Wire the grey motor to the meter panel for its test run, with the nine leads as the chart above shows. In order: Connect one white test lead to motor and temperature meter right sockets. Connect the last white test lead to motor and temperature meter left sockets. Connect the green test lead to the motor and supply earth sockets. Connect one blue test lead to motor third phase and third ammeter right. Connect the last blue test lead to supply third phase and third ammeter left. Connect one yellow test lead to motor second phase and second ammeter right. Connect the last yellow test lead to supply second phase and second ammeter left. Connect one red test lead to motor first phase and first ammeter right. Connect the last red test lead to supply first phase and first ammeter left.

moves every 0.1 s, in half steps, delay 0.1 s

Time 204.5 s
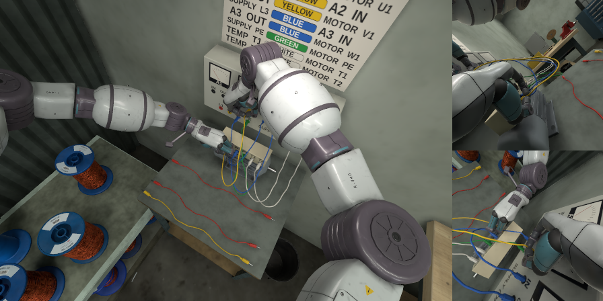C558 R526650378548588502422542546000t525546633i528566635m509556578e561593264 L512688363561579496429557541000t526452632i532433635m508444578e368610344

R498500501t500506497i501497497m500499506 Lt500496497i497505495m500501506
Rt499496500i497507499m500498512 L501496502t499506501i497494499m500502510
Rt499493501i494511500m500500510 Lt499509502i496489500m500500508
Rt499492501i497511500m500500507 Lt499509502i498489501m500499508
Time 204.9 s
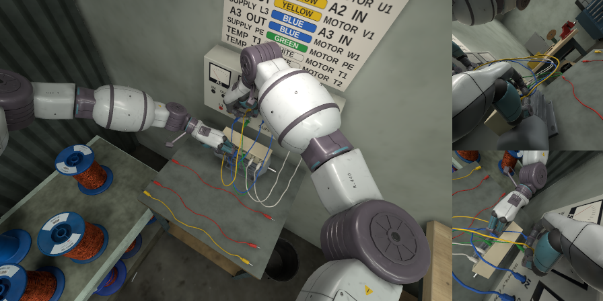C558 R526650378548588502422542546000t525544633i528571634m509554588e560594264 L512688363561579496429557541000t525455632i528430634m508446586e368610344

R500498500i498506501m500500504 L498498501t499507501i498494501m500500505
R497492499t499498500i499501500 L495496499t500502499i499499500
R491484496 L487488498t500499499m500500501e489482501
R485472497t500501500i500499500e495478503 L478476498e481474499
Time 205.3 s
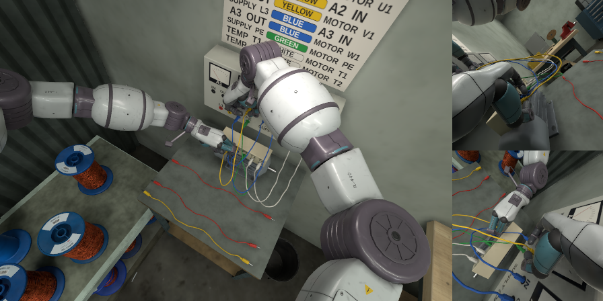C558 R526649378548588502422542546008t524538633i526578635m509554593e560593264 L511687363561579496429557541008t524463633i526422635m508446592e368609344

R480456498e491470508 L470464503
R478436506e485464511 L459452517
R480430509e481464515 L452448525
R484430512e480462514 L456446532
